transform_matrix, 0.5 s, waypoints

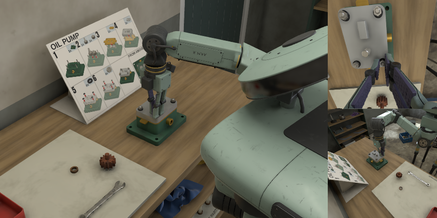R 644 -87 109, 0 0 -100, -99 -13 0, 11. Base. Camera -154 598 848, 61 -55 -57, -67 -75 1
matrix: 0.130 -0.992 0.000 0.644 -0.992 -0.130 0.005 -0.087 -0.005 -0.001 -1.000 0.109; gripper: 0.011
base: 0.000 0.000 0.000

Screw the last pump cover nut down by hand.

matrix: -0.508 -0.862 -0.003 0.644 -0.862 0.508 0.003 -0.088 -0.002 0.004 -1.000 0.108; gripper: 0.026
